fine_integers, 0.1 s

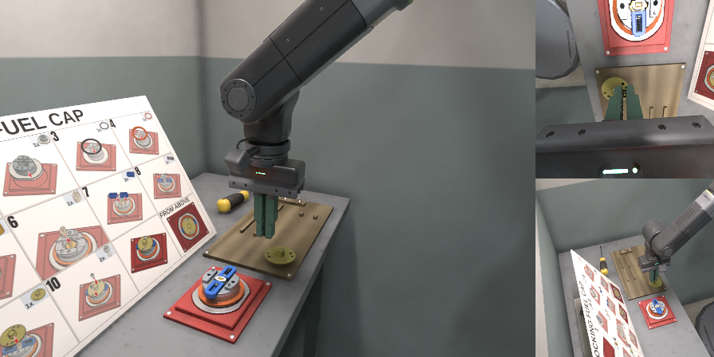R 569 41 66, 0 0 -100, 98 21 0, 5. Base. Camera 295 455 344, 51 -78 -35, -83 -56 2
56890,4118,6633,19781,24382,-53,499,0,0,0

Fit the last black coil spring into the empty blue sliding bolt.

56818,9325,6659,19803,24403,10,600,-1,-2,0
